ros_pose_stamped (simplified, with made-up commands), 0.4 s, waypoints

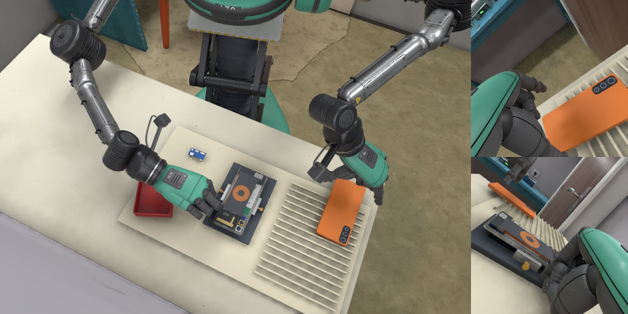R 623 59 27, 14 49 -86, 23 83 51, 0, tips 21 44 80, 18 46 124, 6 44 74, -10 40 67, -23 39 60. L 550 343 62, 2 2 -100, -28 -96 -2, 72, tips 15 12 123, 16 -106 124, 6 -43 76, -10 -39 71, -21 -39 63. Base. Camera 836 132 720, -43 -6 -90, -18 98 2
right_pose: {position: {x: 0.6235, y: 0.0594, z: 0.0265}, orientation: {x: 0.129, y: 0.955, z: 0.263, w: 0.038}}
right_gripper: {position: 0.0000}
right_thumb: {thumb_x: 0.0214, thumb_y: 0.0438, thumb_z: 0.0805}
right_index: {index_x: 0.0177, index_y: 0.0463, index_z: 0.1239}
right_middle: {middle_x: 0.0060, middle_y: 0.0437, middle_z: 0.0742}
right_ring: {ring_x: -0.0103, ring_y: 0.0403, ring_z: 0.0666}
right_little: {little_x: -0.0225, little_y: 0.0386, little_z: 0.0602}
left_pose: {position: {x: 0.5501, y: 0.3430, z: 0.0623}, orientation: {x: -0.990, y: 0.140, z: -0.010, w: 0.009}}
left_gripper: {position: 0.0718}
left_thumb: {thumb_x: 0.0152, thumb_y: 0.0123, thumb_z: 0.1230}
left_index: {index_x: 0.0158, index_y: -0.1056, index_z: 0.1238}
left_middle: {middle_x: 0.0060, middle_y: -0.0434, middle_z: 0.0759}
left_ring: {ring_x: -0.0099, ring_y: -0.0395, ring_z: 0.0706}
left_little: {little_x: -0.0213, little_y: -0.0387, little_z: 0.0630}
base: {forward: 0.0000, left: 0.0000, turn_left: 0.000}

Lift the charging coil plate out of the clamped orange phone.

right_pose: {position: {x: 0.6229, y: 0.0591, z: 0.0178}, orientation: {x: 0.128, y: 0.957, z: 0.259, w: 0.035}}
right_thumb: {thumb_x: 0.0214, thumb_y: 0.0444, thumb_z: 0.0806}
right_index: {index_x: 0.0174, index_y: 0.0448, index_z: 0.1232}
right_ring: {ring_x: -0.0103, ring_y: 0.0403, ring_z: 0.0665}
right_little: {little_x: -0.0223, little_y: 0.0386, little_z: 0.0604}
left_pose: {position: {x: 0.5566, y: 0.3131, z: 0.0618}, orientation: {x: -0.990, y: 0.140, z: -0.019, w: 0.005}}
left_gripper: {position: 0.0534}
left_thumb: {thumb_x: 0.0152, thumb_y: -0.0011, thumb_z: 0.1246}
left_index: {index_x: 0.0153, index_y: -0.0919, index_z: 0.1250}
left_middle: {middle_x: 0.0064, middle_y: -0.0431, middle_z: 0.0751}
left_ring: {ring_x: -0.0099, ring_y: -0.0406, ring_z: 0.0658}
left_little: {little_x: -0.0211, little_y: -0.0394, little_z: 0.0600}
